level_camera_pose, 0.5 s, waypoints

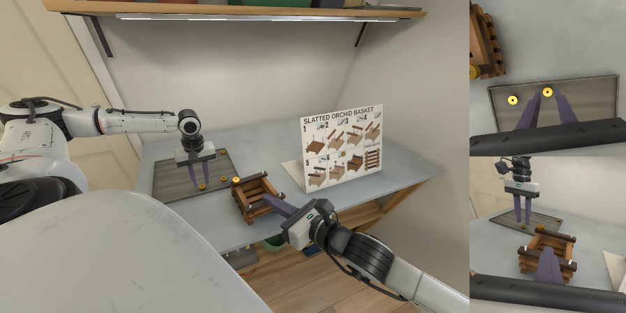R 103 425 294, -52 41 75, 82 -1 57, 0. L -133 474 410, 0 100 -1, -93 0 -36, 35. Base. Head 43 40. Camera 524, 0 64 77, 100 0 0
R526606324448541575582499557000 L467618352500600499407500464035 B500500500 E500500

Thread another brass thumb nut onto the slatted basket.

R526607323448542575582500557000 L467621352500600500407500464035
